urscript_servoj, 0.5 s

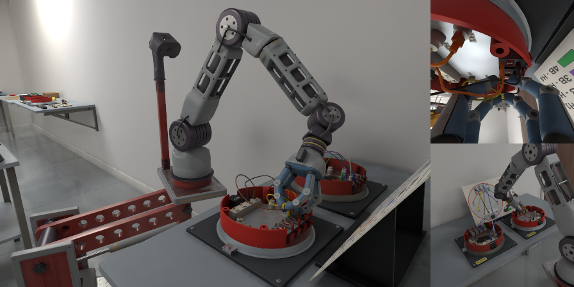R joints 62 27 110 -53 59 39, 400 -528 83, -63 -29 -72, 42 -91 1, 16, tips 18 -14 146, 18 18 141, -18 8 146, -18 -6 145. Torso joints 285. Base. Camera 23 -1037 414, 34 90 -27, 93 -36 -2
servoj([1.0814, 0.4779, 1.9207, -0.9315, 1.0376, 0.6763])
rq_move(223)
set_thumb([0.018, -0.014, 0.146])
set_index([0.018, 0.018, 0.141])
set_middle([-0.018, 0.008, 0.146])
set_ring([-0.018, -0.006, 0.145])
set_torso([0.285])
set_base([0.000, 0.000, 0.0000])

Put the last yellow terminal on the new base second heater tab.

servoj([1.0818, 0.4793, 1.9191, -0.9322, 1.0364, 0.6778])
rq_move(255)
set_thumb([0.019, -0.008, 0.146])
set_index([0.018, 0.005, 0.145])
set_middle([-0.018, -0.043, 0.097])
set_ring([-0.018, 0.044, 0.096])
set_base([0.000, 0.000, 0.0003])
